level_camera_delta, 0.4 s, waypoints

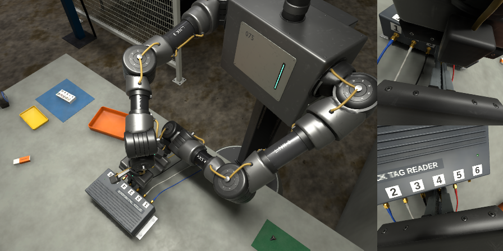R -203 889 388, -30 95 0, -76 -24 61, 8. L -184 888 409, -64 48 -60, -75 -26 60, 2. Base. Camera 1786, 0 81 59, 100 0 0

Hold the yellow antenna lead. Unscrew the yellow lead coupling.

R501500499509499511492 L498500499499500499499 B500500500
